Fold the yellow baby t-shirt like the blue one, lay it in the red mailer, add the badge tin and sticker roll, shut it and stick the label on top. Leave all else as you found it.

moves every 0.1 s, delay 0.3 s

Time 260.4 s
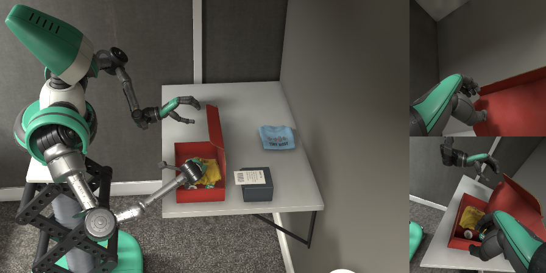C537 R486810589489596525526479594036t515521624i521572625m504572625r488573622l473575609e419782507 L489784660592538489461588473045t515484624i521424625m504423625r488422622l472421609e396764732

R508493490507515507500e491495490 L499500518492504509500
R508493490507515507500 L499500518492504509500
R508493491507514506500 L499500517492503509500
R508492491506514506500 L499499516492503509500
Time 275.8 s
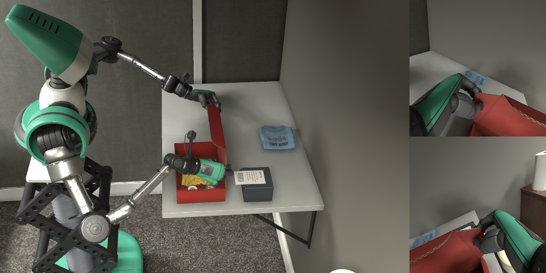C537 R517794589544558569584500446000t514539624i523552625m507556626r490542556l478542551e413796518 L510794676556558440426500432000t515463624i523450624m506446626r490458557l478459551e395756734

R491499509500512499500 L492499489500488500500
R491499511500510500500 L493499488500490500500t504493498m497511494r500499499
R493499510500508500500t505507498 L494500488500492500500
R495499509500505500500 L496500490500495500500t505495499i499504498m498511495
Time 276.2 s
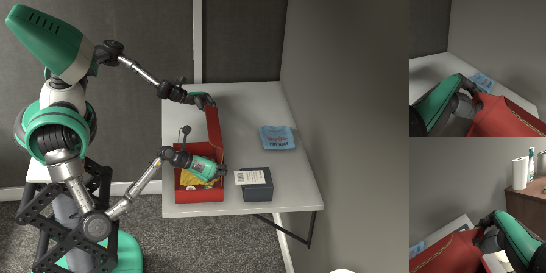C537 R514794589558558558571500429000t513540624i523552625m508556627r490543556l478542550e412802525 L507794675567557453442501418000t514462623i523449624m508445626r490458556l478459551e398760733

L498500492499498501500
L500500493
R499500505t506505499i499495498m498488494 Lt505495499i499506498m500511494
hold
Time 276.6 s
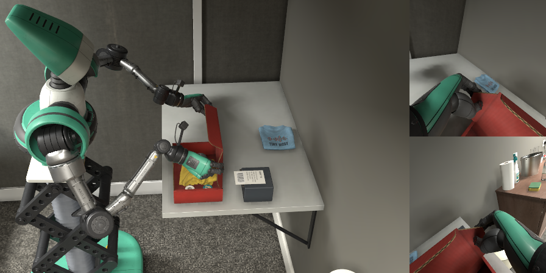C537 R512794591565558550561500421000t513542623i523554625m508557627r490543556l478542550e411805531 L505794673573557462454501411000t513460623i523448625m505445626r490457556l478459551e401763730

L500500496
hold
Lm499508497
hold
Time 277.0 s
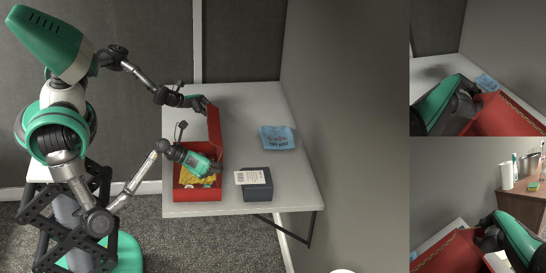C537 R511794591565558549561500421000t513542623i523553625m507557626r490543556l478542550e411805532 L505794672573557463454500411000t516462623i523448625m506447625r490457556l478459551e402763730

R499500504500500500500t507505498 L500500496500501500500
R498500504500501500500
R497500505500502500500 L499500495500500500500
R496499506500503500500 L498500494
